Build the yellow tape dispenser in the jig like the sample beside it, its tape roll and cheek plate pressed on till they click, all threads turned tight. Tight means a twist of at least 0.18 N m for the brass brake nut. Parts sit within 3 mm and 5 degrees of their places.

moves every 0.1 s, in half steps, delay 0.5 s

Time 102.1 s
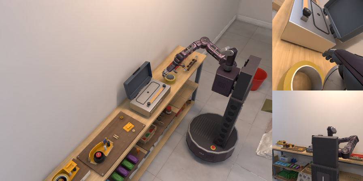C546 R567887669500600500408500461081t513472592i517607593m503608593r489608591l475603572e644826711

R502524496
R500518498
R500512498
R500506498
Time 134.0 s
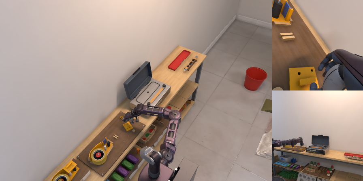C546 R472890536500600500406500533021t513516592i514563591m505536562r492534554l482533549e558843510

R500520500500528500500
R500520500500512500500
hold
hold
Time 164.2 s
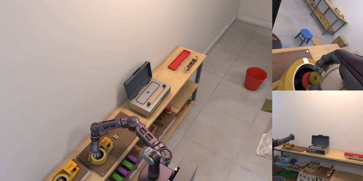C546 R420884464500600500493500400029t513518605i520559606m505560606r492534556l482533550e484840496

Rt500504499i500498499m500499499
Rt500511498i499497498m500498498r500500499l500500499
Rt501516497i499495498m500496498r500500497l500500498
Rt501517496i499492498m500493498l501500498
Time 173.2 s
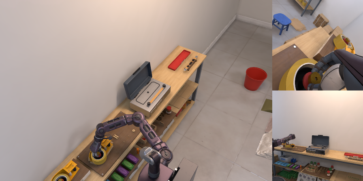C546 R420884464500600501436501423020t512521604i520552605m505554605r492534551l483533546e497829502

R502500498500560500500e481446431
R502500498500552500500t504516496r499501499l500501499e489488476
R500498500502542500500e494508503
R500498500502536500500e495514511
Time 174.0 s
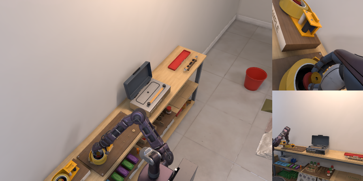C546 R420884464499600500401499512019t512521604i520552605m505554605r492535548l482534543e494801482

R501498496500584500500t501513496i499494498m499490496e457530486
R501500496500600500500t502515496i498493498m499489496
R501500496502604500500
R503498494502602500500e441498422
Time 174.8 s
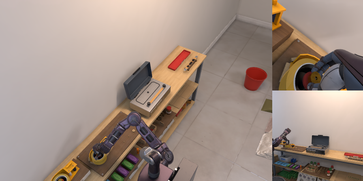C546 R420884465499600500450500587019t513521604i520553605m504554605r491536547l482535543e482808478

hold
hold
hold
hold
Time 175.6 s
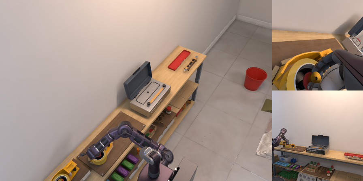C546 R420884465499600500513500599019t513522604i520553605m504554606r491536547l482535543e473808463

R501500494500466498500t500497500i500503500m500503500e513500526
R501500496500444498500t500495500i500504500m500504500
R500500498500418500500t499494500i500507500m500507500r500500502l500499501
R500498498500402500500t500497500m501506499r500500503l500498504e552490569
R501498496500394500500i500504500m501503499r500499503l500499503e557514592
R500500498500392500500r500498505l500500504
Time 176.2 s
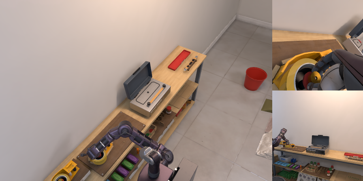C546 R420884464500600501503499600023t513521604i520556606m504557606r491536547l482535543e474808465

R500500500500394500500i500499500m500499500r500499503l501500504
R500498498500394498500r500500503
R500498498500398498500r500500502l501499502
R502500498498402500500e541526544
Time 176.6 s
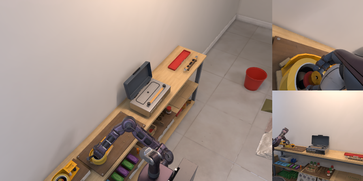C546 R420884464500600500442499581034t513516604i520563606m505563605r491536550l482533545e483808478

R500500500498410500500t499500500l500500501
R498500498500416500500r500499501
R498500498500418500500
R500500500500412500500
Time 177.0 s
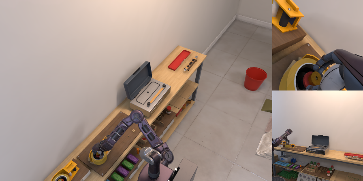C546 R420884464500600501404500528033t513516604i520562606m505562605r492535554l482533549e495813493

R502500500500404500500e480582518
R500500498500400500500
R499500494502394500500
R501500496500402500500
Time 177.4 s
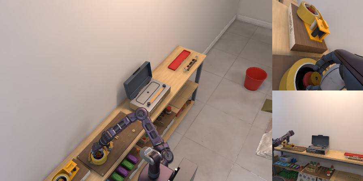C546 R420884464500600500406500467033t512516604i520562606m505562605r492534555l482533550e499823501

R502500496500420500500e444512463
R502498496500450500500
R500496498502478500500
hold
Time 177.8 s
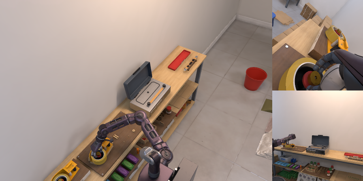C546 R420884465500600500447500415033t512516604i520562606m505562605r492533555l482533550e492838501

hold
hold
R501500496
Rt500502500i500497500m500498500
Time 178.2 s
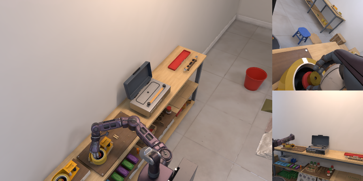C546 R420884464500600500493500400033t512516604i520562606m505562605r492533555l482533550e484840496

Rt500505500i500494500m500495500
hold
Rt500499500i500494500m500495500
Rt500499500i500494500m500495500
Ri500494500
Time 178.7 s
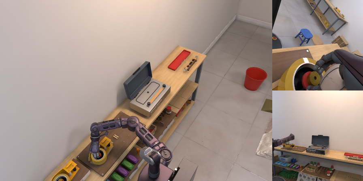C546 R420884464500600500493500400033t512516604i520562606m505562605r492533555l482533550e484840496

Ri500499499m500495500
Rm500495500
Rt500502500i499497499m501500500
Rt501509499i499493499m500498499r500500499l500500499
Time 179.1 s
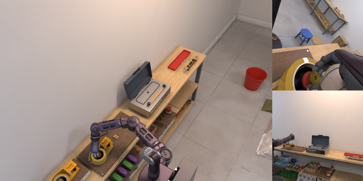C546 R420884464500600500492500400025t512517604i520554606m505555605r492533555l482533550e484840496

Rt501514497i499491498m500496497r500500497l500500498
R500500498500512500500m499495497l501500498e513492508
R500500498500530500500t501513497i499491498m500494498l501500498
R502500498500554500500r500500498l501501498
R502500500502576500500t502513497m500493498r500500498e556468531
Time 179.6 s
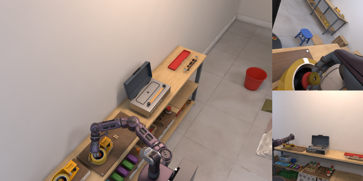C546 R420884464500600500493500400023t512518605i520553605m506553606r492533555l482533550e484840496

R502502500502592502500t503515497i498492497m499492497r500500498l500500498
R502502498500598502500t504516496i497491497m499491496r500500498l500500498e551430511
R502502498500596502500t504517496r500500498
R502502498500590500500t505517496r500500498l500500498
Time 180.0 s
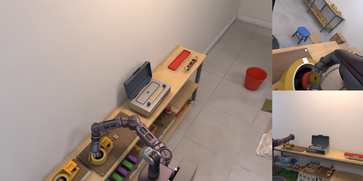C546 R420884464500600500473500404020t511519604i521551606m506553605r492533552l482533547e488838499

R502502496500582500500i498490497r500501498e495382431
R502500498500572500500
R502500498500566500500e473398396
R504500499502560500500e479442429
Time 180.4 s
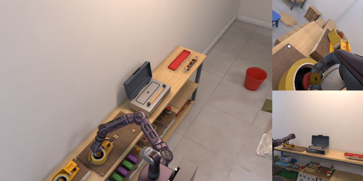C546 R420884464500600501420500441020t511520604i520551606m505553605r492533550l482534545e498825501

R504500499502552500500e487484472
R502500500502542500500e494508503
R502500498500538500500e493516511
R502500498500536500500e491518511
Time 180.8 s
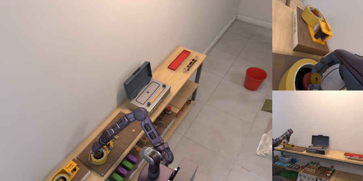C546 R420884464500600500401500483019t511520604i520551606m505553605r492534548l482533544e496803485

R502502498502534500500e489518509
R502502496502534500500e487518506
R502500496502534500500e485518504
R502500496500534498500e483520504
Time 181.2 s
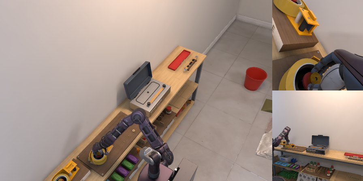C546 R420884464499600500402500517019t512520604i520551606m505553605r492534548l482533544e494802483

R502500496500534498500e482520502
R502500496500534500500
R503500494500534500500
R503500494502536500500e476506483
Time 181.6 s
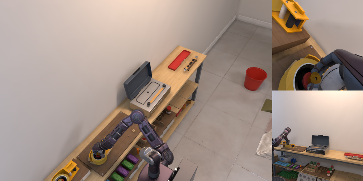C546 R420884465499600500410499543019t512520604i520551606m505553605r492534548l482533544e492805485

R501500494500556498500
R501500496500582498500
R501502494500598498500e444494420
R503500492500602500500e446496415
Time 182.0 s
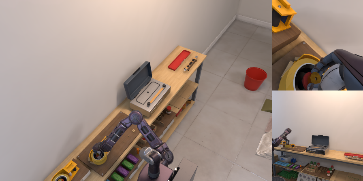C546 R420884465499600500421499561019t513521604i520552606m505553605r492534548l482533544e488808484

R503498492502588500500t502515496i499489496m500490496r500501499l500501499e457504430
R501500492500566500500e467504443
R501498492500540500500e479500459
R501498492e491500479
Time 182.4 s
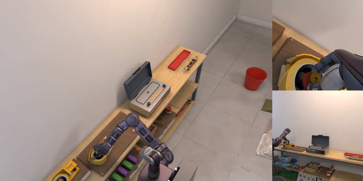C546 R420884465499600500455500589019t513521604i520552606m505553605r492534548l482533544e480808475

hold
hold
hold
R501498496500500500500
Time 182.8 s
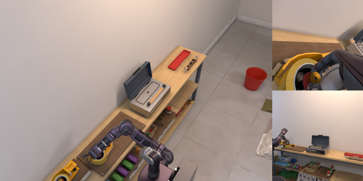C546 R420884465499600500509500600019t512521604i521551606m505554605r492535547l482534543e474808463

hold
hold
hold
R500498498
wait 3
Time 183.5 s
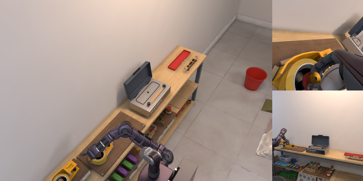C546 R420884465499600500513500599019t512520604i521551606m505553605r492535547l482534543e474808463

R501498492500494500500t503513497i498492497m499492497r500501500
R501498490500486498500t501505499i499497499m500497499e503502510
R501500490500464498500t500499500i500501500m500501500r500499500e513500528
R501500492500442498500t499497500i500502500m500503500r500499500e526488534
R501500494500416500500t499494500i500503500m500504500e539478541
R501498496500400500500t499492500i500510499m500508499r500499502l500499502e551494571
R501500496500392498500t500498500i499510498m500507499r500499505l500499504e557524602
R500500498500394500500i498507498m500505499
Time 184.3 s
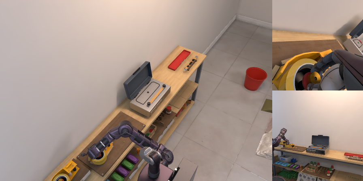C546 R420884465500600500502500600021t513520604i522553606m505555606r492536547l482534543e475808465

R500500500500392500500t501503500i498501500m500501500
R502498498500394500500m500499500r500500502l500500501
R502500498500398500500i500498501r500500503l501499503
R500500498498402500500e541526544
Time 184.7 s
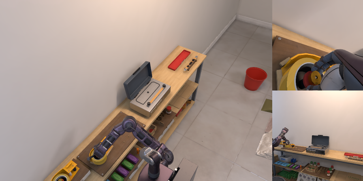C546 R420884464500600500440500580036t512514604i522562605m505562605r492534549l482534545e484808479

R500500498498410498500
R498498498500416500500e516542532
R498500498500418500500
R500500500500410500500
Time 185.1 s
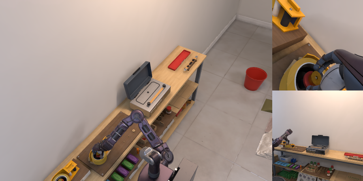C546 R420884464500600501404500526034t513516604i520563605m505563605r492534553l482533547e496814494

R502502500500404500500r500500501
R500500498500398500500e460572497
R501500496502394500500
R501498494500404500500
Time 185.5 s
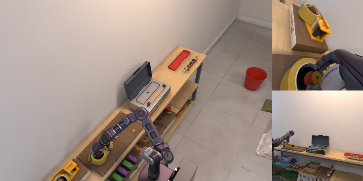C546 R420884464500600500406500465033t513517604i520562606m505563605r492534555l482532550e499823501

R501498496500420500500e446514463
R500498498500452500500e465492471
R500498498502480500500
hold
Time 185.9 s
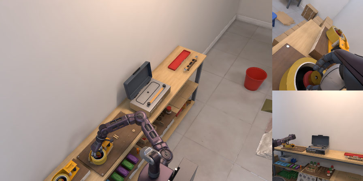C546 R420884465500600500448500415033t513517604i520562606m505563605r492534556l482532550e492838501

hold
hold
hold
Rt500503500i500496500m500497501
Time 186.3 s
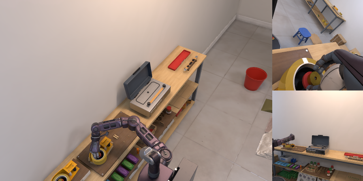C546 R420884464500600499492499400033t513517604i520562606m505563605r492534556l482532550e484839496

Rt500505500i500494500m500496501
Ri500494500m500495500
Rt500504500i500494500m500494500
Rt500499500i500494500m500494500
Ri500494500m500495500
Rt500501500i500498500m500499500
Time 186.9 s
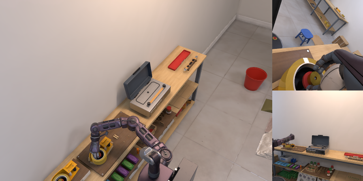C546 R420884464500600500493500400031t513518604i520560606m505561605r492534556l482532550e484839496

Rt500509499i499497499m500498499r500500499
Rt501516497i499495498m500495498r500500497l500501498
Rt501519495i498492497m500492497l500500498
Ri498491497
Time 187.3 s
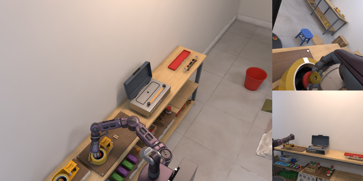C546 R420884464500600500493500400023t513519605i520554606m505555606r492534556l482532550e484839496

R501500496500514500500t501518495i498489497m499490496r500500498l501500498
R501500496500534500500r499500498
R500500498500558502500i499490497r499500498l501501498
R500500498500578502500r500500498l500500498e554468531
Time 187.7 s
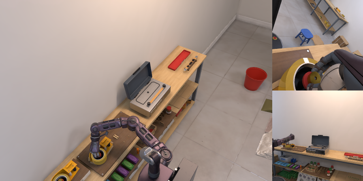C546 R420884464500600500493500400020t513521605i520553606m505554606r492534554l482533549e484839496

R500502498500592500500
R500502498500598500500r500500498l500500498e548426506
R500500498500596502500
R502500498500588502500
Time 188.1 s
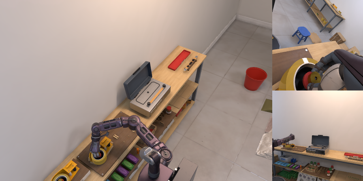C546 R420884464500600500471500404019t512521605i520552606m505554605r492534551l483533546e489838499

R500500498500580500500t503518494r500501499l500501499e493382429
R500500498500572500500
R502500498502564500500e473404400
R502500498500560500500e482450437
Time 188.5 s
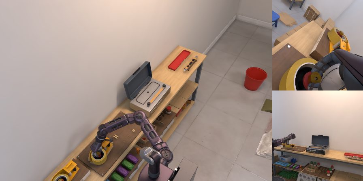C546 R420884464500600500424500436019t512521605i521552606m505554605r492534549l482533544e498824501

R502500500500552500500t505518495r500501499l500501500e490490481
R500500500502544500500e493510505
R500500498502536500500e493516511
R500500498502536500500e492518513
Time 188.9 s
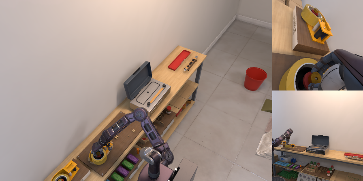C546 R420884464499600500401499484019t511522604i521552606m505554606r492534548l482534543e495802484

R502500498500534500500e491518509
R502500498500538500500e487518508
R501500496500558500500e471530504
R501500496502584498500e455530486
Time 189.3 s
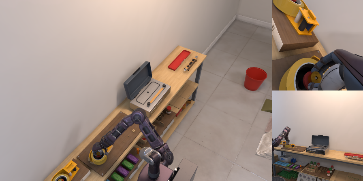C546 R420884464499600500402499518019t513522604i521553606m505555606r492535547l482535543e494802483

R501498496500600498500t502516495i497489496r499501499
R502498496500602498500
R502500496502604500500e442492418
R502498496502602500500e445494412
